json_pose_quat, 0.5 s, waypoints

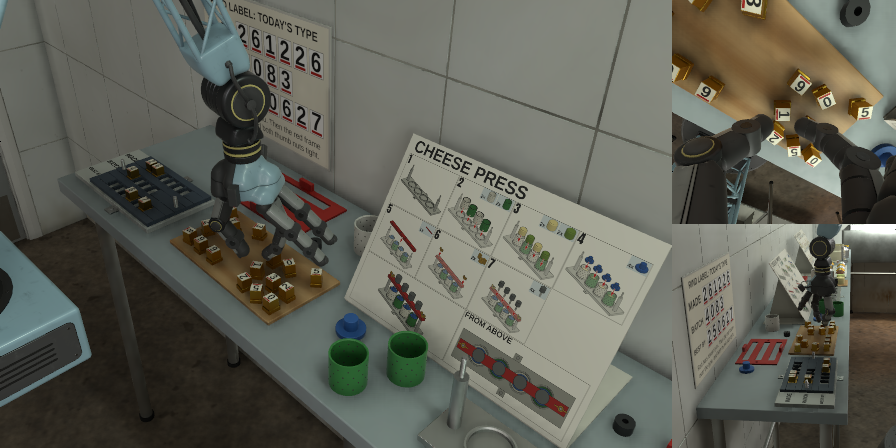R 525 10 72, 2 -4 -100, 53 -85 5, 22, tips 0 -24 175, 30 125 156, 0 22 178, -30 124 157. Camera -25 -728 735, 59 58 -56, 71 -71 1
{"arm": {"position": [0.525, 0.010, 0.072], "rotation": [0.023, 0.961, 0.277, 0.004], "gripper": 0.022, "thumb": [0.000, -0.024, 0.175], "index": [0.030, 0.125, 0.156], "middle": [0.000, 0.022, 0.178], "ring": [-0.030, 0.124, 0.157]}}

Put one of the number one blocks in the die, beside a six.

{"arm": {"position": [0.525, 0.010, 0.041], "rotation": [0.023, 0.959, 0.283, 0.005], "gripper": 0.023, "ring": [-0.030, 0.125, 0.157]}}
